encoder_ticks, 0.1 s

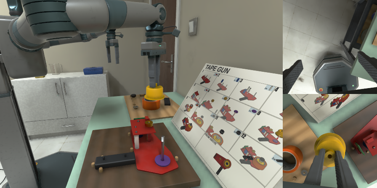R joints 119 88 -113 97 -88 96 78, 458 -649 190, 0 0 -100, -93 -36 0, 23. L joints 97 14 -85 92 -83 96 -101, 589 -12 240, 0 0 -100, 0 -100 0, 128. Torso joints 687. Base. Camera 57 -1098 334, 57 77 -30, 80 -60 -3
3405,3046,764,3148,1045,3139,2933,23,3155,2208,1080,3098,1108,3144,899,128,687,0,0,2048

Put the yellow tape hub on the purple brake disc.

3416,3115,802,3109,1004,3189,2821,15,3155,2208,1080,3098,1107,3144,898,128,687,0,0,2048
